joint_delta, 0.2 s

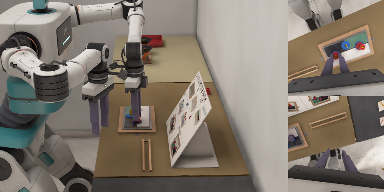R joints 94 58 -94 139 -89 88 -79, 295 -198 112, 0 0 -100, -33 -95 0, 51. L joints 96 19 -108 107 -91 73 80, 391 37 46, 3 0 -100, 13 99 1, 21. Torso joints 272. Base. Camera 578 -1611 822, -9 92 -39, 100 9 -1

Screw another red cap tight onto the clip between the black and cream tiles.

R499500499500499500500500 L497502503501498503232490 B500500500
